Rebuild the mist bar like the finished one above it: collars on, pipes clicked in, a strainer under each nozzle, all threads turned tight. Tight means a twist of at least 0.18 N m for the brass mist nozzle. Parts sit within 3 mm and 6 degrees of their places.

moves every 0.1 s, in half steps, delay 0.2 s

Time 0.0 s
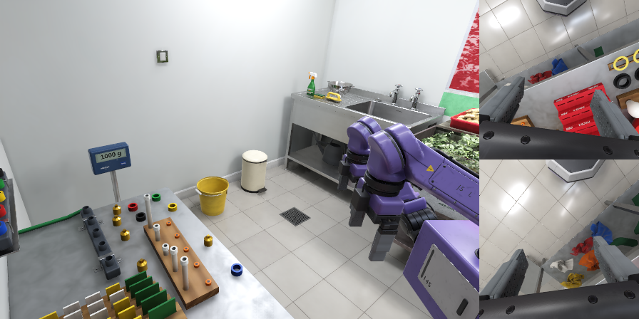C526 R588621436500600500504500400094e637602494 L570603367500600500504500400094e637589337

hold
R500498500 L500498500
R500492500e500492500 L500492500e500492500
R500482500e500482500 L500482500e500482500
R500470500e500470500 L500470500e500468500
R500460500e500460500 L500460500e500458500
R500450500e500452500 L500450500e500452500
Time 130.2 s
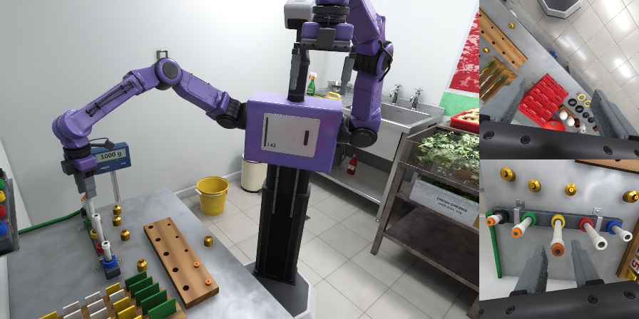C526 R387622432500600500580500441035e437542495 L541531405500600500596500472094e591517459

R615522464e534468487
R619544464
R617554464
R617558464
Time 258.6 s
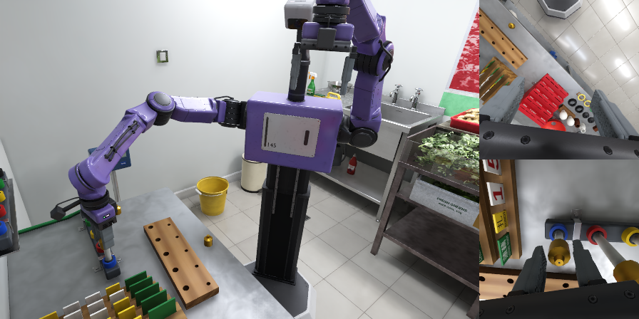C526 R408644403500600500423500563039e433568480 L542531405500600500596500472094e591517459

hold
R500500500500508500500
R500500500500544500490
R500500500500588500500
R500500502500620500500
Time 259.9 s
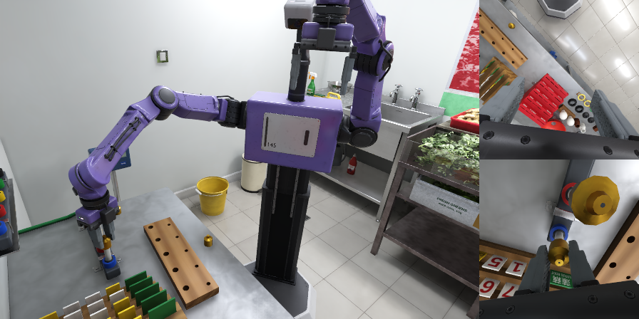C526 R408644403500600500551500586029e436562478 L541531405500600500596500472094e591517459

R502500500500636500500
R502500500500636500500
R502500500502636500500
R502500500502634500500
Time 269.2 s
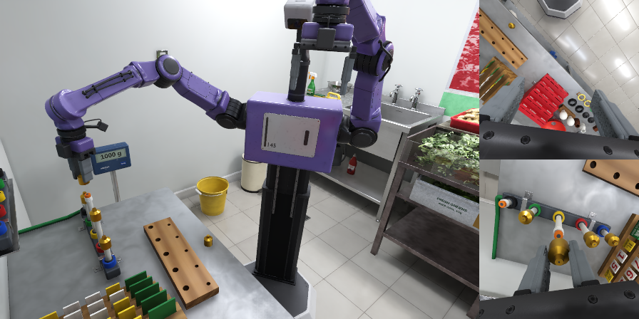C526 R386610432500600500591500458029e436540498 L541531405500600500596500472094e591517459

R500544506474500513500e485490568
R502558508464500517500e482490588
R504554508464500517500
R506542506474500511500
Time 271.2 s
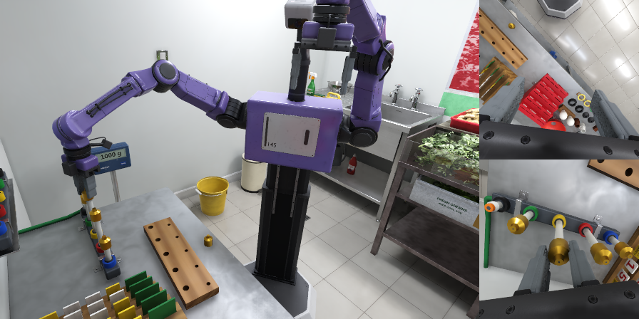C526 R386624433500600499591500458029e433545498 L542531405500600500596500472094e591517459

R500508500500586500500
R500508500500620500500e521486474
R500506500500628498500e521486474
R500506500500630498500
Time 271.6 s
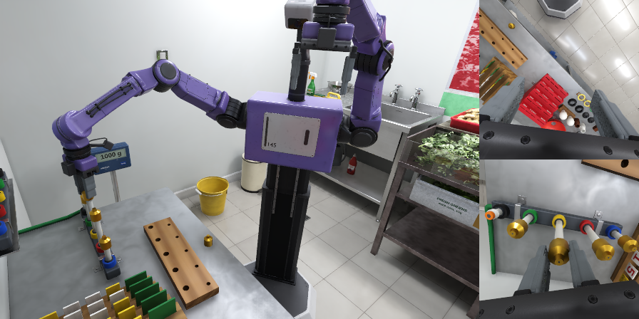C526 R386624433499600500581500441029e435544496 L542531405500600500596500472094e591517459

R500506500500632498500
R500506500500632500500
R500506500500632500500
R500504500500630500500
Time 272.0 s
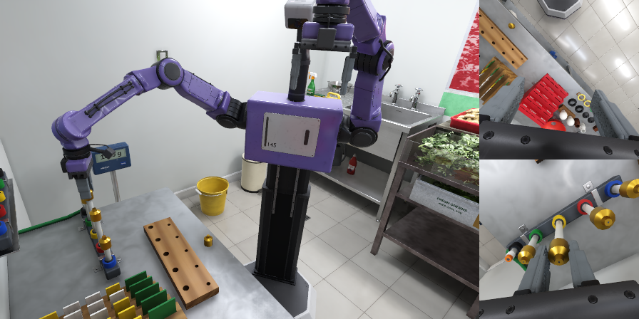C526 R386624433500600500518500402029e439541491 L542531405500600500596500472094e591517459

R500504500500632500500e523496474
R500504500500632500500
R500504502500632500500
R500502502500632500500
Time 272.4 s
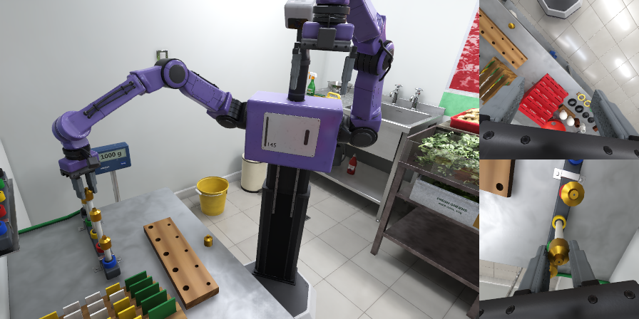C526 R386624433500600500444500417029e444540485 L542531405500600500596500472094e591517459

R500502500500632500500
R500502500500632500500
R500502500500624500500
R500502500500588500500
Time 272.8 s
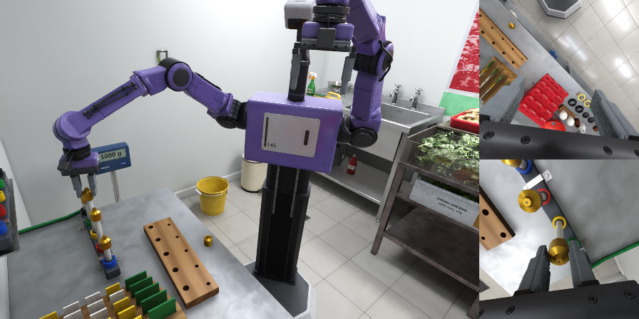C526 R386624433500600500402500480029e448539480 L542531405500600500596500472094e591517459

hold
R498502500500516500500
hold
hold
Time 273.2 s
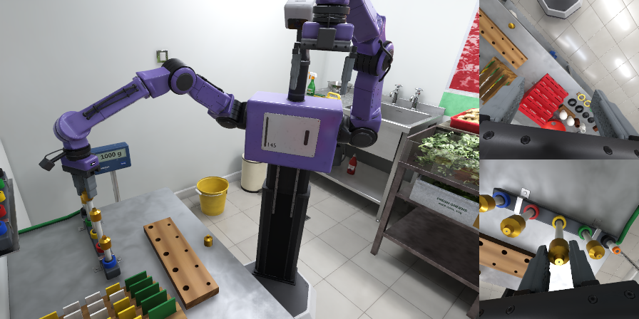C526 R386624433500600500407500536029e451540477 L542531405500600500596500472094e591517459

R500502502500500500510
hold
hold
hold
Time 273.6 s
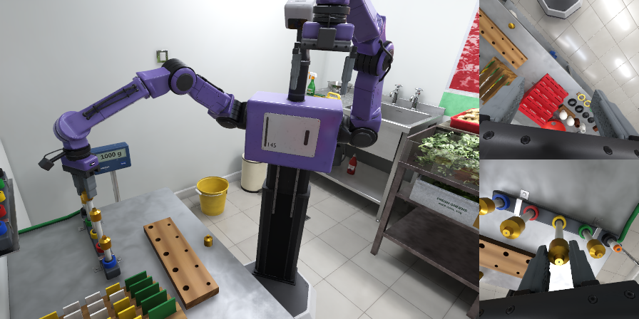C526 R386624433500600500407500538039e451540477 L542531405500600500596500472094e591517459

R500498500500492500500
R500498500500456500500
R500500500500414500500
R500500500500382500500
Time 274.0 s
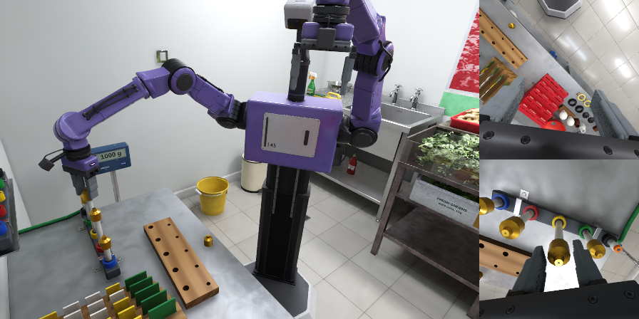C526 R386625433500600500407500537039e451540477 L542531405500600500596500472094e591517459

R500500500500370500500
R500498500500368500500
R500500500500368500500
R500498498500368500500e471502537
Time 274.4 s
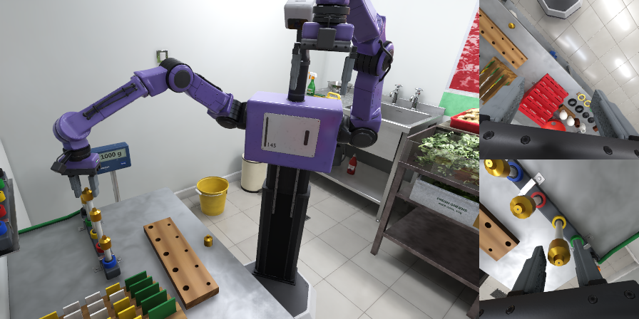C526 R386625433500600500402500479039e448539480 L541531405500600500596500472094e591517459

R500500500500366500500
R500500500500366500500
R500500500500368500500
R502500500500368500500
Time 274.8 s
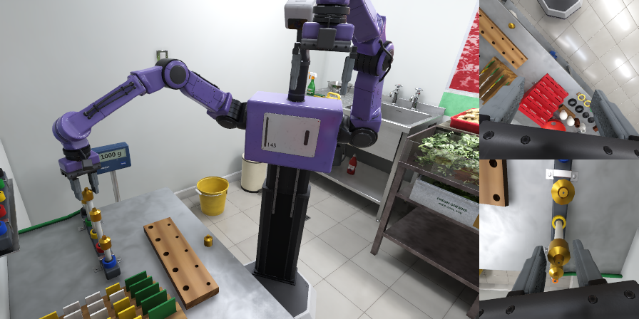C526 R386624433500600500447500415039e444540486 L542531405500600500596500472094e591517459

R502498500500368500500
R502500500500368500500
R500500500500368500500e469520535
R500500500500368500500
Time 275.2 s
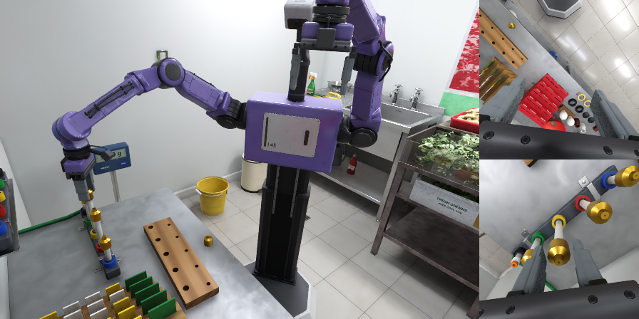C526 R386624433500600500523500403039e439541491 L541531405500600500596500472094e591517459

R500498500500366500500
R500500500500366500500
R502500500500368500500
R502500500500368500500e475528527
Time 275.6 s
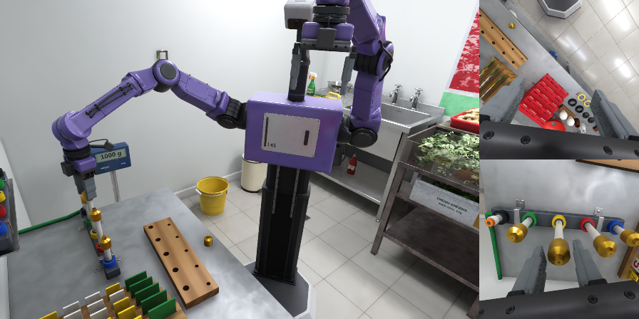C526 R386624433500600500586500448039e434544497 L541531405500600500596500472094e591517459

R502500500500368500500
R500500500500368500500
R500500500500368500500
R500500500500368500500
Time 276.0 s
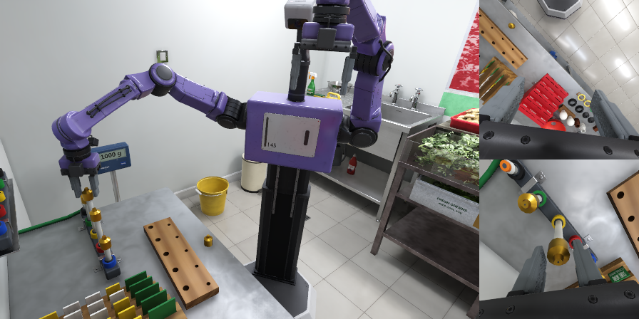C526 R386624433500600500597500525039e430549501 L542531405500600500596500472094e591517459

R502500500500366500500e482530518
R500500500500366500500
R500498500500368500500
R500500502500368500500
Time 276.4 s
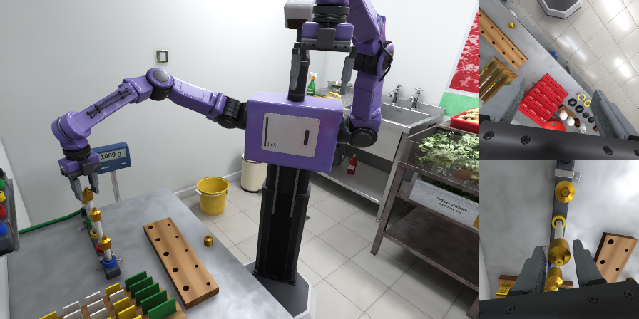C526 R386624433500600500550500587039e427553504 L541531405500600500596500472094e591517459

R500500500500376500500
R502500500500412500500
R500498500498454500500
hold
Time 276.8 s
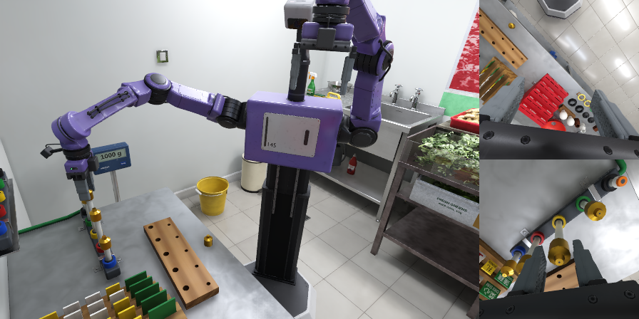C526 R386624433500600501474500596039e425558506 L541531405500600500596500472094e591517459

R500500500
hold
R502500500500500500483
hold
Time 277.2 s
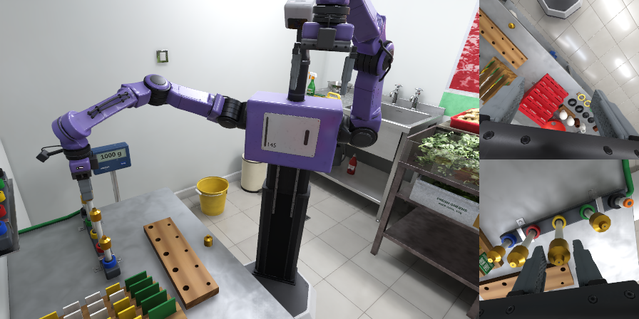C526 R386624433500600500455500589039e424559507 L542531405500600500596500472094e591517459

hold
hold
hold
hold
R500500500500508500500
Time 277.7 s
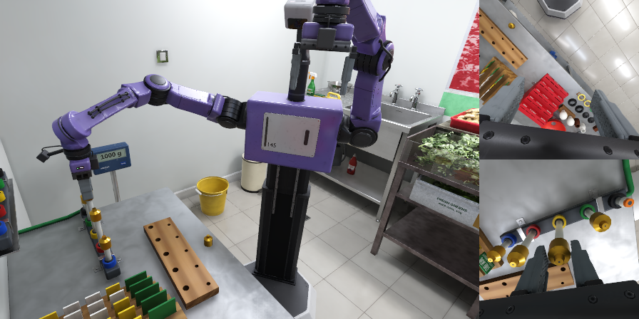C526 R386624433500600500455500589029e424559507 L542531405500600500596500472094e591517459

R500500500500544500500
R500500500500586500500e504490494
R500500500500618500490
R500500500502630500500
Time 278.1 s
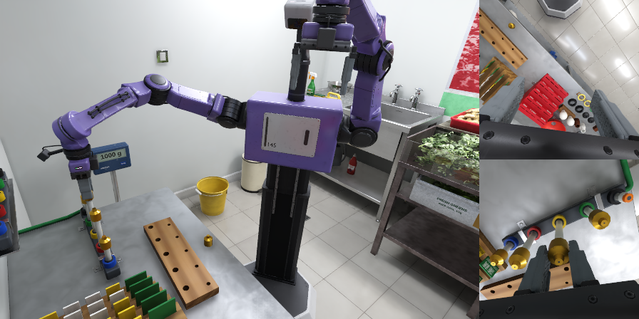C526 R386624433500600500467500594029e424558507 L542531405500600500596500472094e591517459

R500500500502632500500
R500500500502634500500
R500500500500634500500e514476486
R500500500500632500500
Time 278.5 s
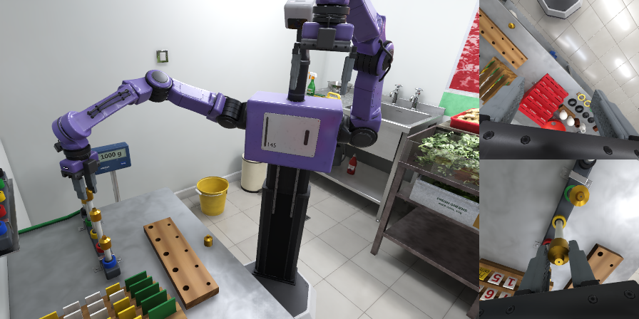C526 R386624433500600500541500591029e426555505 L542531405500600500596500472094e591517459

R500500500500632500500
R500500500502632500500
R500500500502632500500
R500500500500632500500e522476478
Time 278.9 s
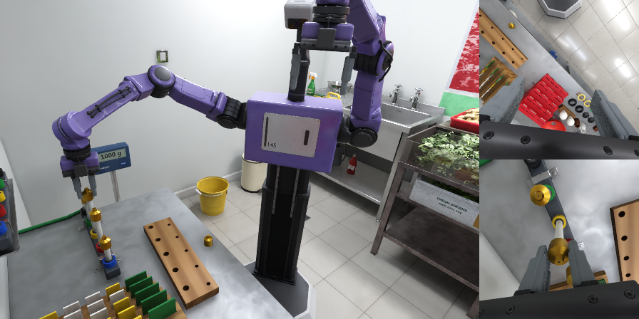C526 R386624433500600499594500534029e429550503 L541531405500600500596500472094e591517459

R500500502500632500500
R500500502500632500500
R500500502500632500500
R502500500500634500500
